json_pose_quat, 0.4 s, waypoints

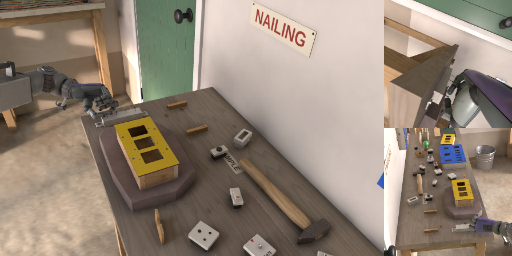R 676 315 34, 16 -94 -31, 99 16 3, 0, tips 17 36 104, 19 60 104, 6 37 86, -8 31 78, -18 32 71. Base. Camera 545 -482 601, 37 70 -62, 89 -44 3
{"arm": {"position": [0.676, 0.315, 0.034], "rotation": [0.456, 0.530, 0.610, -0.372], "gripper": 0.000, "thumb": [0.017, 0.036, 0.104], "index": [0.019, 0.060, 0.104], "middle": [0.006, 0.037, 0.086], "ring": [-0.008, 0.031, 0.078], "little": [-0.018, 0.032, 0.071]}, "base": [0.000, 0.000, 0.000]}

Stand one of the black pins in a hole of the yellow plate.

{"arm": {"position": [0.675, 0.315, 0.029], "thumb": [0.017, 0.036, 0.103], "index": [0.019, 0.061, 0.104], "middle": [0.006, 0.037, 0.087], "ring": [-0.009, 0.032, 0.077], "little": [-0.017, 0.032, 0.071]}}
